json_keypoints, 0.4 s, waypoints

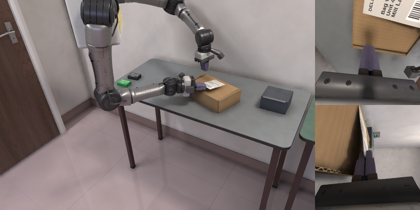R 455 -46 94, 99 2 -12, 12 7 99, 0. L 491 78 133, 3 2 -100, -85 -52 -4, 0. Camera 197 -1150 753, 1 83 -56, 99 -7 -9
{"right": {"points": [336.2, -48.3, 109.3, 454.0, -46.8, 84.4, 456.5, -45.3, 104.5]}, "left": {"points": [487.6, 75.5, 253.2, 482.6, 72.6, 132.9, 499.7, 83.0, 133.6]}}

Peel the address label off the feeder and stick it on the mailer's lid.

{"right": {"points": [336.4, -48.3, 109.6, 454.2, -46.7, 84.8, 456.6, -45.3, 104.6]}, "left": {"points": [513.0, 34.7, 242.2, 508.0, 31.7, 121.9, 525.2, 42.2, 122.6]}}
